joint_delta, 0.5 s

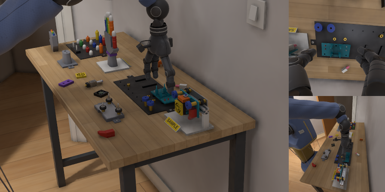R joints 128 24 -124 95 -70 33 54, 807 -128 74, 0 0 -100, -22 98 0, 126, tips 0 -75 176, 15 73 178, -15 74 178. Torso joints 404. Base. Camera 450 -1667 759, 17 89 -42, 98 -21 -5

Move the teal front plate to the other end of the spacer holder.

R489497498491506490502501t500500500i500500500m500500500 B500500500
